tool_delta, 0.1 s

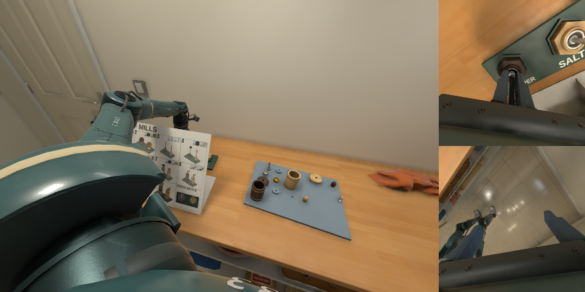R 636 188 -239, 0 100 0, 68 0 -73, 110. L -177 495 652, 0 100 0, 47 0 -88, 13. Base. Head 47 37. Camera 1442, 0 60 80, 100 0 0

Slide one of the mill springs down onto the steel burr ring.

L500500500500500500514 B500500500 E500500
